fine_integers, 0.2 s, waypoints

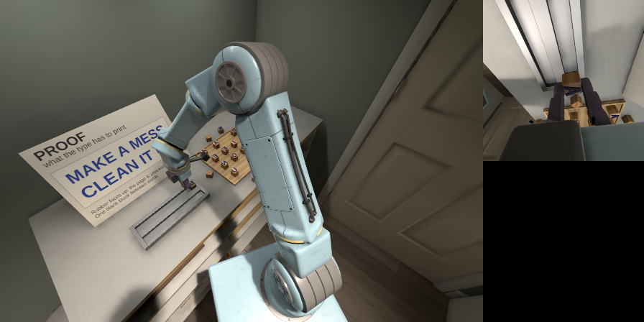R 445 226 79, -1 0 -100, 87 50 -1, 25. Head -18 49. Camera 14 160 645, 63 -21 -75, -31 -95 0
44538,22584,7890,-15662,-27175,79,2486,-3195,8512

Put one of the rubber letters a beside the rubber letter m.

44599,22790,6728,-15664,-27170,88,0,-3193,8512
